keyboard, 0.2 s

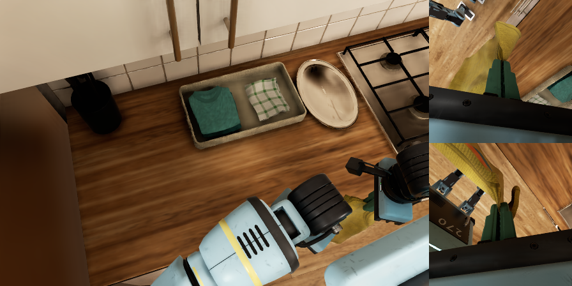R 332 691 178, 0 100 -1, 20 1 98, 2. L 158 692 124, 1 100 -1, -71 1 70, 2. Base. Camera 1944, 0 91 42, 100 -1 0

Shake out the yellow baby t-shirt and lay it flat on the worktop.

R> d1 f21 s8 e7 x2 L> d3 f20 s8 q7 x2
